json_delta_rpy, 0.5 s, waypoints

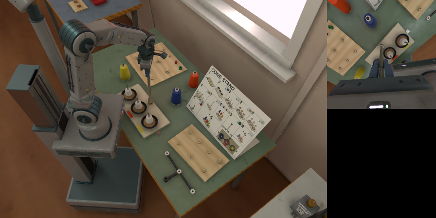R 309 259 278, -1 0 -100, -9 -100 0, 15. Base. Camera 444 -636 1236, -4 58 -82, 100 6 0

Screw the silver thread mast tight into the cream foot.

{"arm": {"position": {"x": 0.5, "y": -0.3, "z": 0.2}, "rotation": {"roll": -0.2, "pitch": 0.2, "yaw": -60.6}, "grip": 0.00}, "base": {"forward": -0.1, "left": 0.0, "turn_left": 0.0}}
